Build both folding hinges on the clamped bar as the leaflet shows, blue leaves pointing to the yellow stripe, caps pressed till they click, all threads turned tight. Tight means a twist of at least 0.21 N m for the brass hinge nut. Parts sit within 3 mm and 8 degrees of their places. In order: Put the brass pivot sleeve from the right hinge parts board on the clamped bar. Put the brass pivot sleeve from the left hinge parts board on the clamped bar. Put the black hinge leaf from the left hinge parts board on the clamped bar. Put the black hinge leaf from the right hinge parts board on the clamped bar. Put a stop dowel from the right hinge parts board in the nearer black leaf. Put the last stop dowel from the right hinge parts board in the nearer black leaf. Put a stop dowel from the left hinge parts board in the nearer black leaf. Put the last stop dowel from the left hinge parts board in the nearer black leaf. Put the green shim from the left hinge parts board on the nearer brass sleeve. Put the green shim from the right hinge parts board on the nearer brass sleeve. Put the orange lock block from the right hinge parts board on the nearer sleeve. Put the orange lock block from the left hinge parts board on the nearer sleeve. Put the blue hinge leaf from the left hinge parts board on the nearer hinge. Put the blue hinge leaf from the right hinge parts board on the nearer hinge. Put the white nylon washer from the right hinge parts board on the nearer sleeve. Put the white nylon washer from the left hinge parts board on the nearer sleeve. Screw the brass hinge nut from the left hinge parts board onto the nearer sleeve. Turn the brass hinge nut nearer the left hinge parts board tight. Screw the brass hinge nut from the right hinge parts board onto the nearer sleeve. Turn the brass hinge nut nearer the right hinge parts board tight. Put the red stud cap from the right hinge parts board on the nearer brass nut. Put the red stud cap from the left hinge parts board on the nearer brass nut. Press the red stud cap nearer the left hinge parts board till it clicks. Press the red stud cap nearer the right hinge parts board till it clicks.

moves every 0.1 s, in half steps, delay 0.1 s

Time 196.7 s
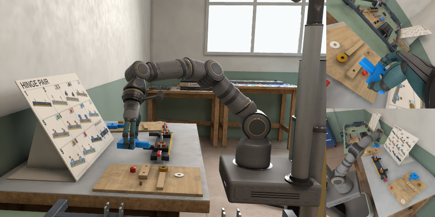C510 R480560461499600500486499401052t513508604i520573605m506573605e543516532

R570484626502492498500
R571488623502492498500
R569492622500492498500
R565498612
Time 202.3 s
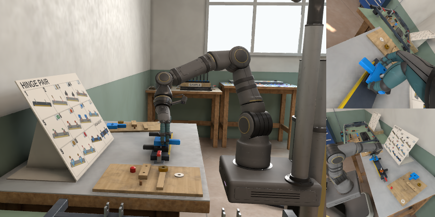C510 R503570500501600500495500400052t513507604i520572605m506572605e572502551

R500506502
R500510500
R500512500
hold
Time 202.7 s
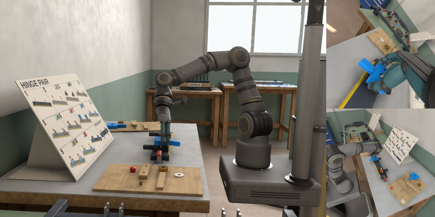C510 R503571500500600499496499400052t513507604i520572605m506572605e572502551

hold
hold
R498502502t501516499i500493500m500492500
Rt500503500i500499500m500499500
Rt500499500i500501500m500501500
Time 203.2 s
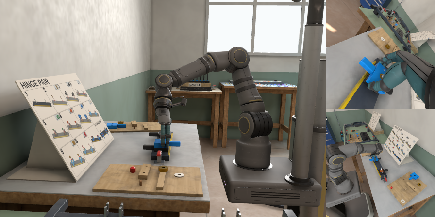C510 R503572500501600499496499400052t513507604i520572605m506572605e571502551

R498500500t500499500i500501500m500501500
R500488500t500498500i500502500m500502500
R500472500t500498500i500502500m500502500
R500446500t500492500i500507500m500507500
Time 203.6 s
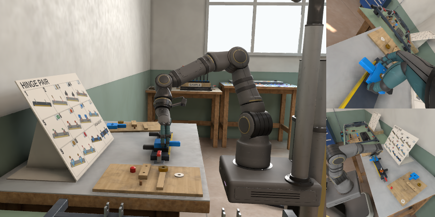C510 R503572500501600499496499400057t513505604i520574605m506574605e571502552

R497430505500504500500t500493500m500506500
R488434519500520500500t500496500i500503500m500503500
R478452538500538500500
R463472564500562500500
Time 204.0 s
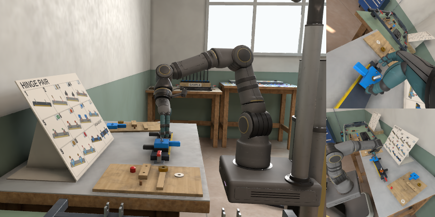C510 R502562501500600499493499400070t513498604i520581605m506580605e575500548

R452484585500580500500
R445494599500590500500
R440498604500594500500
R440500604500596500500
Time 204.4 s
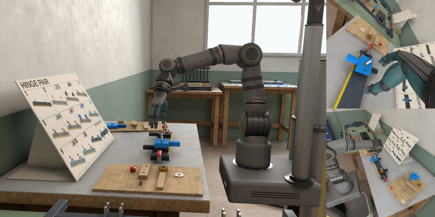C510 R496558513500600499454499411068t513499604i520580605m506580605e582498543

R438500605500596500500
R438502605500596500500
R438504605500596500500
R438506605502596500500
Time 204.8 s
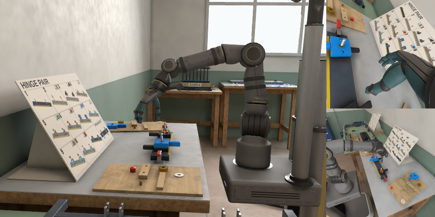C510 R486559530500600499415500448068t513499604i520580605m506580605e583498540

R438506605502596502500e446508408
R438506605502596502500e427520398
R438510605502596502500e410536402
R438512605502596500500
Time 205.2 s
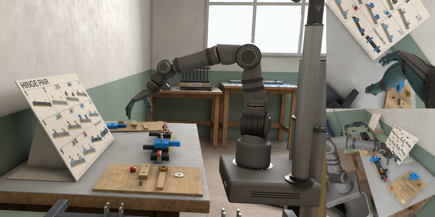C510 R476559547500600499400500501068t513499604i520580605m506580605e576498526

R438512605502596500500
R440514604502596500500
R439516602502596502500
R439522600502594502500
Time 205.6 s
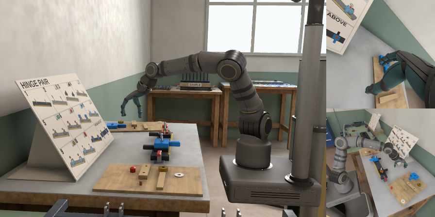C510 R467561565500600499415501553068t513499604i520580605m506580605e557509512

R440528598500594502500
R448536588500586500500
R457542573500576500500
R471542552500560500500
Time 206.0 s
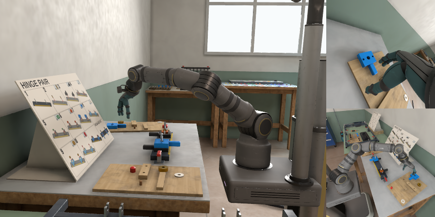C510 R457565581500600500455500589068t513499604i520580605m506580605e536527516

R481538533500544502500
R491528516500530502500
R495520507500518502500
R498510502
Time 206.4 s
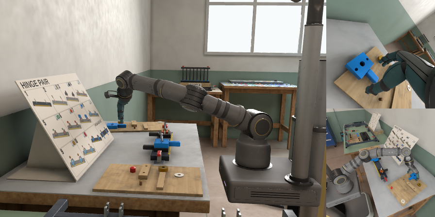C510 R453572588500600500483500599068t513499604i520580605m506580605e528538526

R500504502500504500500
hold
hold
R500498500
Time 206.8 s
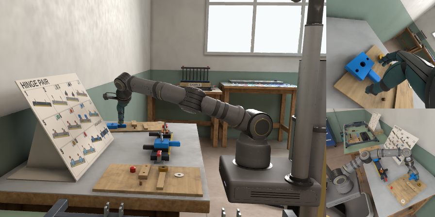C510 R453573588500600500487500599068t513499604i520580605m506580605e528539527

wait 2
Rt499507500i500495500m500494500
Rt499512500i500489500m500489500
Rt500513500i500488500m500488500
Rt500512500i500488500m500488500
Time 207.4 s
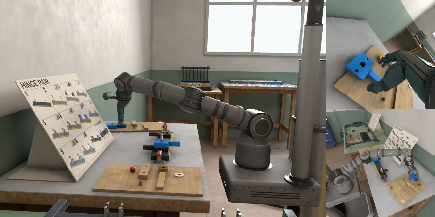C510 R453573588500600500487500599054t512506604i520573605m506573605e528539527

Rt500511500i500489500m500489500
Rt500505500i499497500m500497500
Rt500499500i500498500m500499500
Rt500502500i500498500m500498500
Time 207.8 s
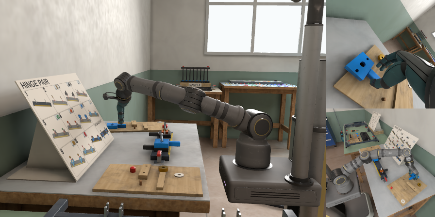C510 R453573588500600500487500599033t513517604i520563605m506562605e528539527

Rt500506499i500495499m500495499
Rt501516497i499491499m499491498
Rt500501500i500499500m500499500
Rt500498501
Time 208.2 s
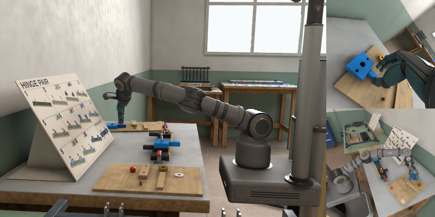C510 R453573588500600500487500599020t513524603i520557605m505557604e528539527

R500506500
R498516500
R498524500500502500500
R498524502t500499500
